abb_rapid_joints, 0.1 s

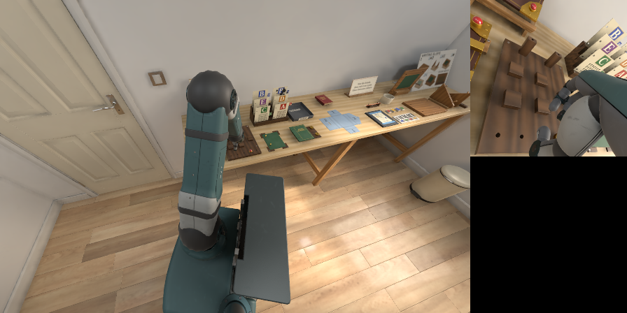R joints 96 28 123 -8 1, 26 -510 93, 1 0 -100, -10 -99 0, 16, tips 17 25 106, 17 69 108, 6 44 74. Torso joints 679. Base. Head -82 52. Camera -50 98 774, 9 -61 -79, -99 -14 0
MoveAbsJ [95.5,28.3,123.0,-8.4,0.5], vmax, fine, tool0;
g_MoveTo 16.3;
Set_thumb [16.8,25.1,105.9];
Set_index [17.0,69.0,107.6];
Set_middle [6.1,43.7,74.0];
Set_torso [679.3];
Set_base [0.0,0.0,0.0];
Set_head [-81.9,51.9];

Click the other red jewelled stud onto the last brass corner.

MoveAbsJ [100.9,31.3,117.6,-6.1,0.3], vmax, fine, tool0;
g_MoveTo 16.1;
Set_thumb [17.0,24.5,106.3];
Set_index [16.6,69.2,107.6];
Set_middle [6.1,43.6,73.6];
Set_head [-81.8,51.9];
